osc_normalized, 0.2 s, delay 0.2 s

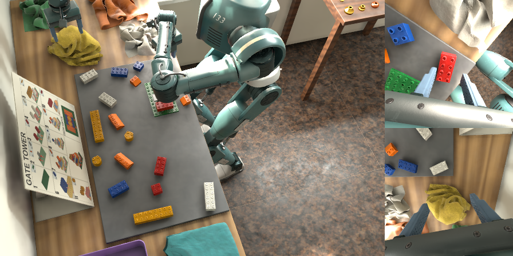R 582 -202 215, 1 0 -100, 99 10 1, 82. L 241 -99 58, 0 1 -100, -97 -24 0, 50. Base. Camera 626 932 1373, -23 -45 -86, -92 38 5

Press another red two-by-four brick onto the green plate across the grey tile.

[0.000, 0.000, 0.000, 0.000, 0.000, 0.000, -0.50, 0.003, -0.001, -0.077, 0.000, 0.000, 0.000, 0.10, 0.000, 0.000, 0.000]
